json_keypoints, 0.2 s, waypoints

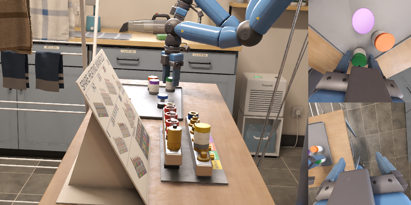R 518 -322 1073, 34 0 -94, 0 -100 0, 94. L 518 -44 905, 0 0 -100, 58 -81 0, 55. Base. Camera 581 1864 1338, 0 -96 -27, -100 -1 5
{"right": {"points": [477.1, -322.5, 1185.3, 518.3, -265.5, 1072.6, 518.1, -379.5, 1072.5]}, "left": {"points": [519.0, -44.7, 1025.1, 540.2, -74.8, 904.9, 496.8, -13.9, 905.3]}, "base": [0.0, 0.0, 0.000]}

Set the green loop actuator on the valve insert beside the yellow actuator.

{"right": {"points": [477.1, -322.3, 1185.4, 518.2, -265.3, 1072.7, 518.1, -379.3, 1072.6]}, "left": {"points": [519.1, -44.7, 1025.7, 528.8, -58.5, 905.7, 508.6, -30.3, 905.8]}, "base": [0.1, 0.0, 0.000]}
